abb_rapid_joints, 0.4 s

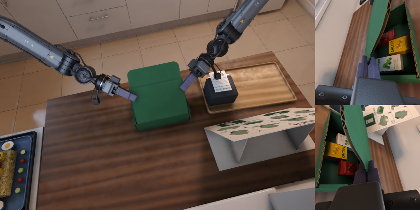R joints 51 48 -121 96 27 6 -3, 392 -88 934, 41 81 -42, 67 5 74, 7. L joints 46 53 -120 99 32 4 -5, 381 125 933, 51 -76 -41, -65 -3 -76, 4. Torso joints 612. Base. Camera 814 1 1594, -49 1 -87, 14 99 -7
T_ROB_R: MoveAbsJ [51.3,47.7,-121.4,96.4,26.7,6.4,-2.9], vmax, fine, tool0;
T_ROB_R: g_MoveTo 7.1;
T_ROB_L: MoveAbsJ [46.3,52.5,-119.6,99.0,32.0,4.3,-5.4], vmax, fine, tool0;
T_ROB_L: g_MoveTo 4.4;
Set_torso [612.3];
Set_base [0.0,0.0,0.0];

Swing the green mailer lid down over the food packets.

T_ROB_R: MoveAbsJ [48.6,47.0,-121.3,94.8,31.2,7.3,-6.3], vmax, fine, tool0;
T_ROB_R: g_MoveTo 5.0;
T_ROB_L: MoveAbsJ [44.2,51.5,-119.7,97.3,35.5,5.6,-7.7], vmax, fine, tool0;
T_ROB_L: g_MoveTo 44.4;
Set_base [0.0,0.1,0.0];
